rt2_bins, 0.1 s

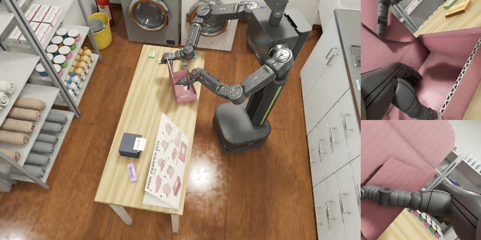R 665 -167 120, 53 -10 -84, 83 -16 54, 28, tips 92 -6 60, 17 35 53, 4 34 54, -8 31 50, -18 32 46. L 565 -28 14, 1 0 -100, -92 38 -1, 66, tips 13 0 104, 18 -78 105, 3 -80 105, -10 -79 102, -23 -80 90. Base. Camera 888 1046 1448, -14 -50 -86, -96 27 1

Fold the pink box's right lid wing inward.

0 129 128 128 128 128 128 168 128 127 128 128 128 128 128 128 128 128 128 128 128 128 128 128 128 128 128 128 128 44 128 128 128 128 128 128 128 128 128 128 128 128 128 128 128 128 128 128
